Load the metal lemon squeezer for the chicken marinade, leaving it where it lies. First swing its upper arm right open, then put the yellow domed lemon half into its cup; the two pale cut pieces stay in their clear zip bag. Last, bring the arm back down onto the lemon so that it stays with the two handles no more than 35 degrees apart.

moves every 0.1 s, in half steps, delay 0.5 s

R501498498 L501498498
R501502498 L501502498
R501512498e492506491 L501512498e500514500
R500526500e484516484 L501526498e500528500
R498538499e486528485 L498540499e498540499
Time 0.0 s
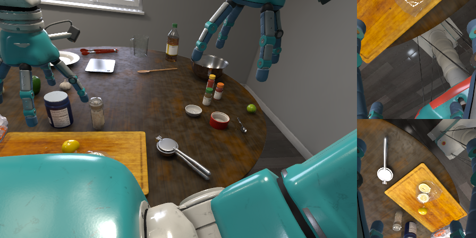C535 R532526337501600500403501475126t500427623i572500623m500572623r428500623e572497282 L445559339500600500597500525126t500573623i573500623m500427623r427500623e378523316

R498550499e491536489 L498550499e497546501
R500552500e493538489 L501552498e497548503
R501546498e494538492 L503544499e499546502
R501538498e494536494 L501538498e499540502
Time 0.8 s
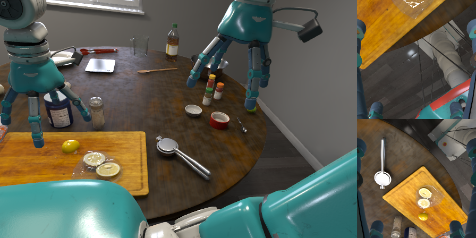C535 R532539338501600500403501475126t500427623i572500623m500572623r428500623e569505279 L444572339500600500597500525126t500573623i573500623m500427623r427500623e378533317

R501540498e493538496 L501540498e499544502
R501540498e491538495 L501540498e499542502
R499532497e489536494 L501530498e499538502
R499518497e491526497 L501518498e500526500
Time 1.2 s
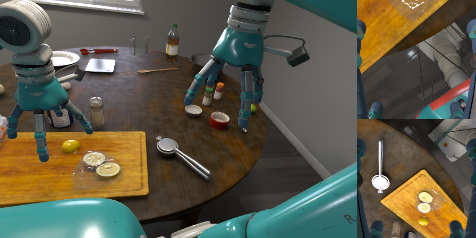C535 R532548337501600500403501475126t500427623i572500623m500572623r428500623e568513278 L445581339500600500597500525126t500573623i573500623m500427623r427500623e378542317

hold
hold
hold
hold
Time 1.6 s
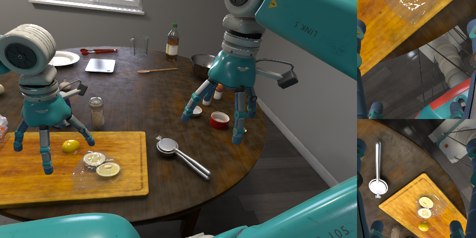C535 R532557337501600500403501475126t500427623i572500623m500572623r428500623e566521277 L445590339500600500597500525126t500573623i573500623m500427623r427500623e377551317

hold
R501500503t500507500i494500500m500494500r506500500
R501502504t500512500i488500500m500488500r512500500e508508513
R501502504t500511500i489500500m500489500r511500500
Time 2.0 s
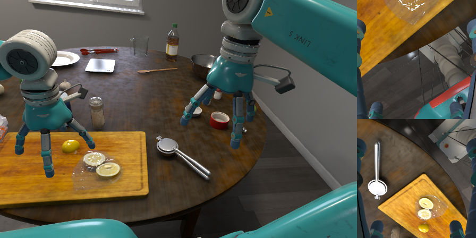C535 R532558337501600500403501475126t500427623i572500623m500572623r428500623e565524276 L445591339500600500597500525126t500573623i573500623m500427623r427500623e378554317

Rt500509499i490500499m500490499r510500499 L500496500
Rt500506499i490500499m500490499r510500499
Rt500505500i489500500m500489500r511500500
Rt500505500i488500500m500488500r512500500
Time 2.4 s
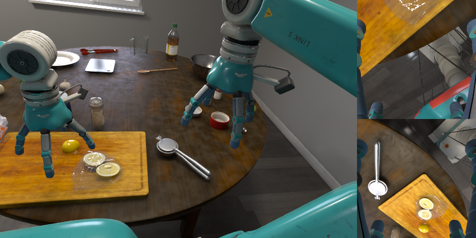C535 R532559338501600500403501475124t500431624i569500624m500569624r431500624e565524276 L445591339500600500597500525126t500573623i573500623m500427623r427500623e378554317

Rt500506500i488500500m500488500r512500500
Rt500508500i488500500m500488500r512500500
Rt500508500i488500500m500488500r512500500
R501496498t500509500i488500500m500488500r512500500
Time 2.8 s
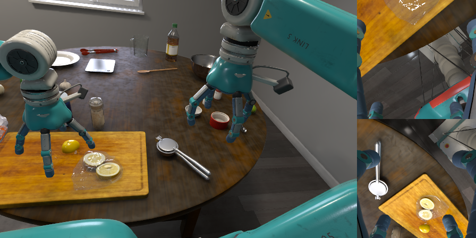C535 R532559338501600500403501475098t500443623i555500623m500555623r445500623e566525278 L445591339500600500597500525126t500573623i573500623m500427623r427500623e378554317

Rt500508500i488500500m500488500r512500500
Rt500512500i495500500m500495500r505500500
Rt500512500i495500500m500495500r505500500
Rt500512500
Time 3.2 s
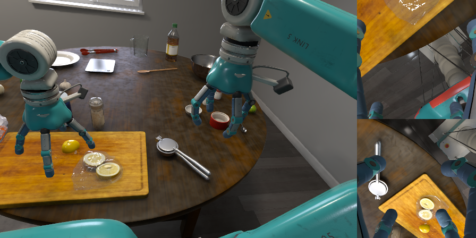C535 R532559338501600500403501475077t500451623i541500623m500541623r459500623e566525278 L445591339500600500597500525126t500573623i573500623m500427623r427500623e378554317

Rt500503499i491500498m500491498r509500498
R501498498t500502500i499500500m500499500r501500500
R504498499t500507498i490500497m500490497r510500497
R515500501501504503500t500516495i481500492m500481492r519500492
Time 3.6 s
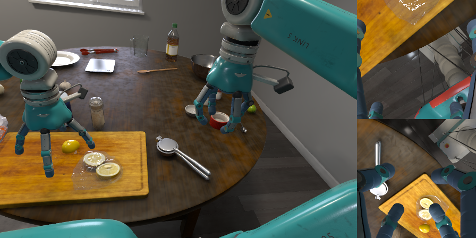C535 R532559338501600500403501475054t500463623i531500623m500531623r469500623e566525278 L445591339500600500597500525126t500573623i573500623m500427623r427500623e378554317

R527500503502508507500t500501500i499500500m500499500r501500500 L501498498
R536502506503510510500t500496502i509500503m500509503r491500503
R541506510503512510500e537530502
R545512511501512511500e542538506
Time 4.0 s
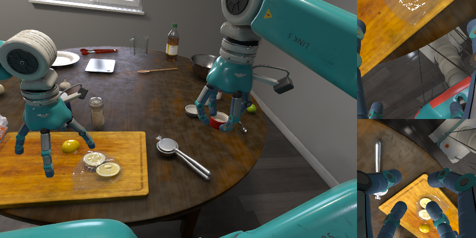C535 R532559338501600500403501475042t500470623i525500623m500525623r475500623e566525278 L445591339500600500597500525126t500573623i573500623m500427623r427500623e378554317

R550518515501514511500e545544509
R550526519500514513500t500499500e546552514
R547534522497514514500e545556522
R539540528495512513500e542558531
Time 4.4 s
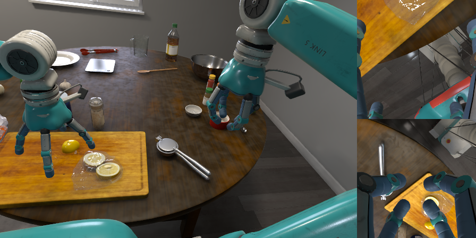C535 R538560339496600502402496481035t500474622i522500622m500522622r478500622e570528277 L445591339500600500597500525126t500573623i573500623m500427623r427500623e378554317

R530546536492510510500e536558542
R519552538491506508500e529558552
R505554542490504505500e522558560
R491552545491500501500e510550569
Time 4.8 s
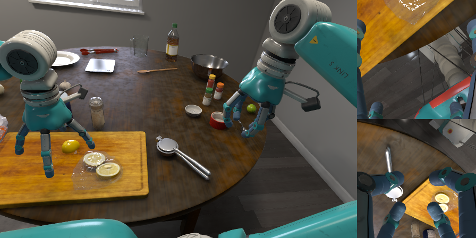C535 R548565343486599503401487491042t500473623i527500623m500527623r473500623e580538279 L445591339500600500597500525126t500573623i573500623m500427623r427500623e378554317

R479550548491498497500
R469544548490496492500
R461538546492494487500e480522578
R454530543495494484500e471506573
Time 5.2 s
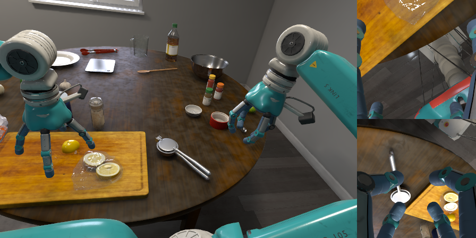C535 R554576350479598498402479498042t500472623i528500623m500528623r472500623e588550288 L445591339500600500597500525126t500573623i573500623m500427623r427500623e378554317

R448520539498492480500e463496570
R450514536499492478500e460494567
R455508533501494477500e460488556
R459502528504494476500e459480547
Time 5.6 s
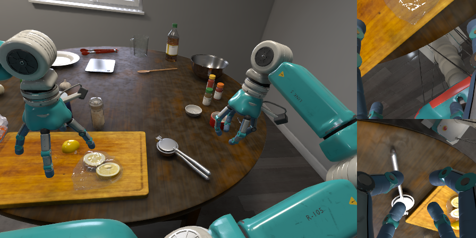C535 R549587361482598490402482498042t500472623i528500623m500528623r472500623e588560304 L445591339500600500597500525126t500573623i573500623m500427623r427500623e378554317

R463494523506494477500e459476539
R466490518505496479500e462476531
R474490514506498483500e469480523
R482490511505498485500e475484517
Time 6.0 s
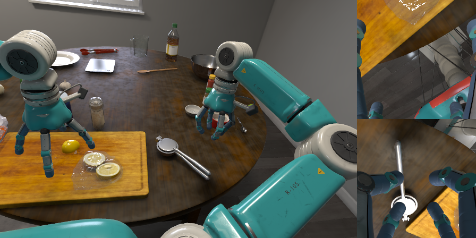C535 R539591370497599487400496493042t500472623i528500623m500528623r472500623e581560319 L445591339500600500597500525126t500573623i573500623m500427623r427500623e378554317

R487492506504498489500e482486511
R490494503504498493500
R496494501503500497500
hold
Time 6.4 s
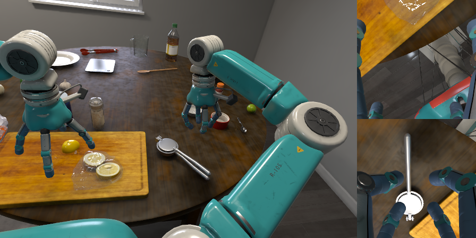C535 R532591375514599490401513489042t500472623i528500623m500528623r472500623e572555328 L445591339500600500597500525126t500573623i573500623m500427623r427500623e378554317

hold
R501500498
R503508499501500503500
R507520498504500506500
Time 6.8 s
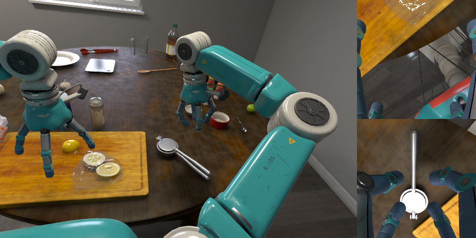C535 R530590377522597494403521489042t500472623i528500623m500528623r472500623e568552331 L445591339500600500597500525126t500573623i573500623m500427623r427500623e378554317

R511540498509498511500
R515560499511498517500
R520578498514498520500
R522588499516498520500
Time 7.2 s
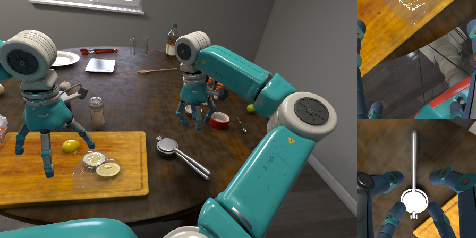C535 R530590377522597494403521489042t500472623i528500623m500528623r472500623e568552331 L445591339500600500597500525126t500573623i573500623m500427623r427500623e378554317

R522590499518498523500
R519590500516498522500
R517586499513498517500
R513580500510500514500
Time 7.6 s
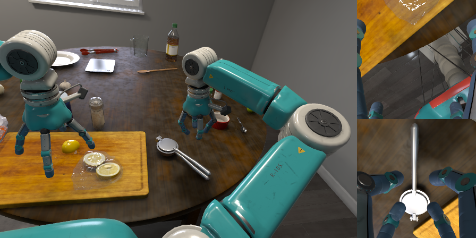C535 R532601377513599501401513489042t500472623i528500623m500528623r472500623e573556327 L445591339500600500597500525126t500573623i573500623m500427623r427500623e378554317

R507570498508500509500
R504558499504500506500
R503544499
R501528498
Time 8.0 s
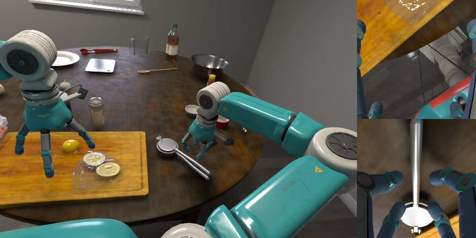C535 R536621378498599513401499488042t500472623i528500623m500528623r472500623e583561317 L445591339500600500597500525126t500573623i573500623m500427623r427500623e378554317

R501512498
R501502498
hold
hold
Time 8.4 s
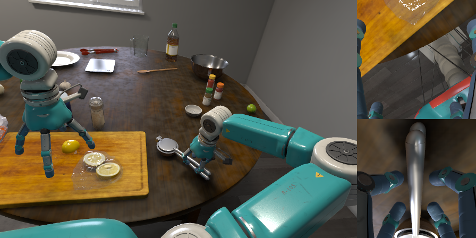C535 R537635378492598517401494488042t500472623i528500623m500528623r472500623e585565314 L445591339500600500597500525126t500573623i573500623m500427623r427500623e378554317

Rt500508500i491500500
Rt500514500i493500501
Rt500513500i492500501
Ri491500500
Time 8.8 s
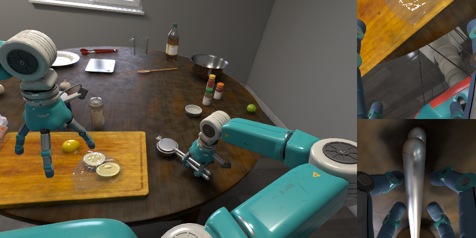C535 R538638378492598517401494488042t500472623i528500623m500528623r472500623e585566315 L445591339500600500597500525126t500573623i573500623m500427623r427500623e378554317

Ri492500499
hold
Ri495500498
Rt500502500i493500497
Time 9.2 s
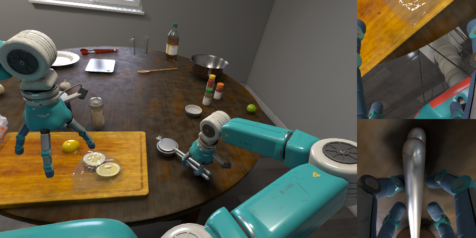C535 R538638378492598517401494488033t500481623i522500624m500528623r472500623e585566315 L445591339500600500597500525126t500573623i573500623m500427623r427500623e378554317

Rt500503500i490500496
Rt500504499i489500495
Ri488500495
Rt500505497i487500494
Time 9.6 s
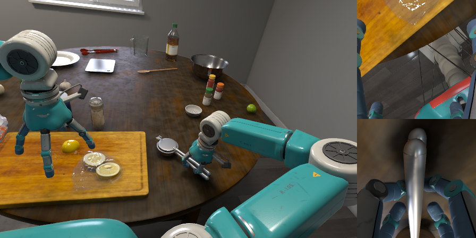C535 R538638378492598517401494488029t500486623i516500624m500528623r472500623e585566315 L445591339500600500597500525126t500573623i573500623m500427623r427500623e378554317

R501496498
R501488498
R500474500501500498500
R499452502499500497500t500499501i507500503
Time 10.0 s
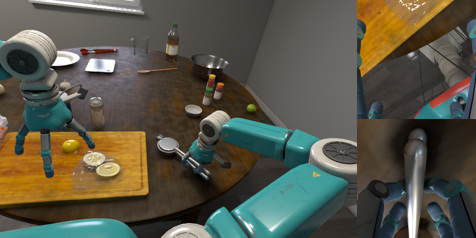C535 R537638378492598517401494488029t500486624i514500624m500528623r472500623e585566315 L445591339500600500597500525126t500573623i573500623m500427623r427500623e378554317

R496428505498500495500t500496502i514500505e493480502
R489412509496500494500t500495502i515500505
R480404514496500494500t500497501i515500504
R472408520496500494500t500501500i509500502
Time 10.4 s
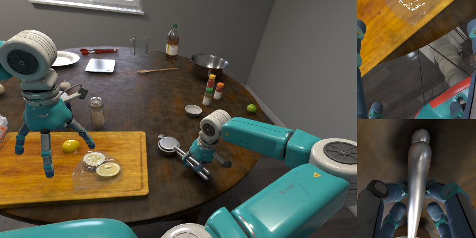C535 R538637378492598517401494488026t500488622i506500620m500528623r472500623e585565315 L445591339500600500597500525126t500573623i573500623m500427623r427500623e378554317

R472426520498500495500t500503499i497500499
R483462511i485500495
R496488501i488500496
Ri493500498
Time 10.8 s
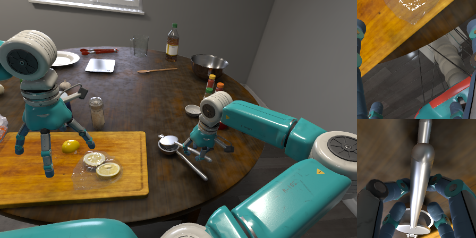C535 R536622379495599515401497488030t500484624i519500625m500528623r472500623e584562315 L445591339500600500597500525126t500573623i573500623m500427623r427500623e378554317

R501498498i499500500
hold
R498494499
R495486502
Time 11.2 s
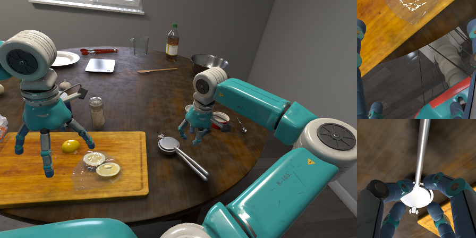C535 R532610383498599513401499488028t500486624i516500624m500528623r472500623e579560321 L444591339500600500597500525126t500573623i573500623m500427623r427500623e378554317

R487472508499500497500
R472454520498502495500
R460440531496502494500
R447436539496500494500
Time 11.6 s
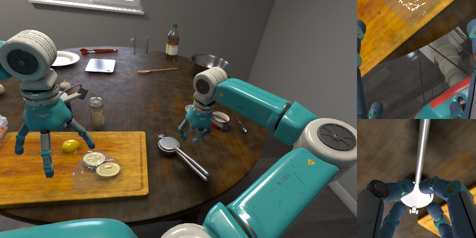C535 R532610383498599513401499488028t500487623i513500623m500528623r472500623e579560321 L445591339500600500597500525126t500573623i573500623m500427623r427500623e378554317

R440438545496500494500
R438448544496502494500
R444460540496502494500
R461476529
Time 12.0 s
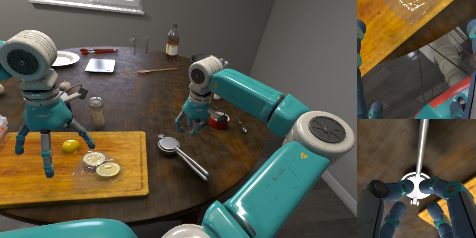C535 R528603386500599512401501489028t500487623i513500623m500528623r472500623e576558325 L445591339500600500597500525126t500573623i573500623m500427623r427500623e378554317

R478486516
R492492506
hold
hold
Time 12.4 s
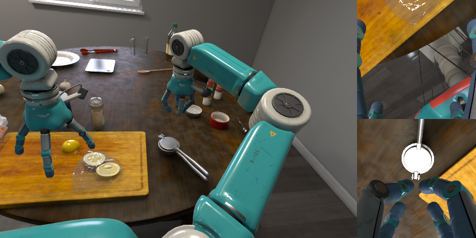C535 R515591396504600508401505490028t500487623i513500623m500528623r472500623e561555338 L445591339500600500597500525126t500573623i573500623m500427623r427500623e378554317

R509506492t500496500i505500500m500495500r505500500
R517518487t500486500i514500500m500500499r500500499
R530536474503502503500t500486500i514500500m500501500r499500500
R542554464506504506500m500502500r498500500
